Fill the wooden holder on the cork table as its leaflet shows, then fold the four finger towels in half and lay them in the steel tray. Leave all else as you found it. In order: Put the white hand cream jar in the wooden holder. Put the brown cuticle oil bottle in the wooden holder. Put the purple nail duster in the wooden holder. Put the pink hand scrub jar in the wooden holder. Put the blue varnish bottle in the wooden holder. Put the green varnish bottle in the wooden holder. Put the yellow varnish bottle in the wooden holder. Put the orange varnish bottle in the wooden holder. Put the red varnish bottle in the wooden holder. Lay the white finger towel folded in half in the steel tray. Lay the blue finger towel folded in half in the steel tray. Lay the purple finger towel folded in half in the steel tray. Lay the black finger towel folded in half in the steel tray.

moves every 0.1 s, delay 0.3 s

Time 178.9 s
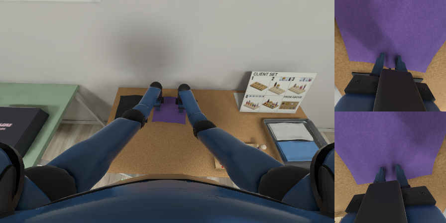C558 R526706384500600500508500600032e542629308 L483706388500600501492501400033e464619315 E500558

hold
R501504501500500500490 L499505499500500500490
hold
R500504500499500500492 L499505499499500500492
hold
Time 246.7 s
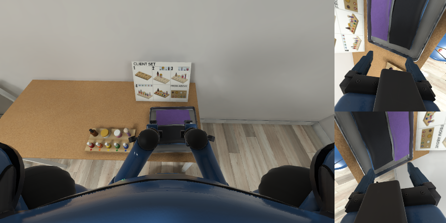C558 R527661321499586550498450586094e564651232 L483661320499586550502550414093e440652238 E500558

hold
hold
hold
hold
hold
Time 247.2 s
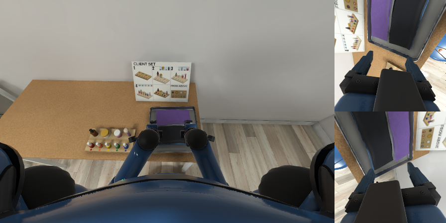C558 R527661321499586550498450586094e564651232 L483661320499586550502550414093e440652237 E500558

done
